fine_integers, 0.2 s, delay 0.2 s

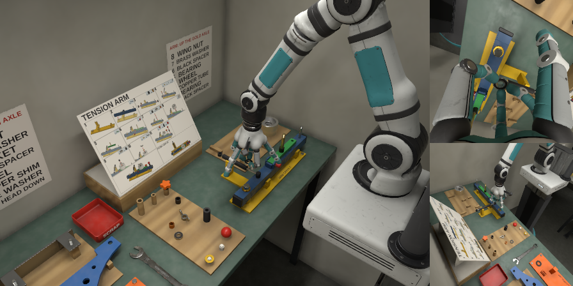R 464 -5 152, 0 1 -100, 86 -51 0, 22, tips 0 -21 132, 91 -30 145, 10 14 132, -11 15 132, -100 -32 140. Base. Camera -17 802 953, 49 -62 -61, -78 -63 2
46419,-486,15236,-27263,-15526,-82,2169,0,-2074,13191,9129,-2980,14458,991,1433,13232,-1101,1470,13221,-10006,-3210,13998,0,0,0

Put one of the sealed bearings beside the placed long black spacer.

45414,-9631,17640,-27730,-14805,-99,718,0,-1193,12595,9105,-2984,14471,588,726,12645,-617,822,12686,-10056,-3233,13975,20,-4,1
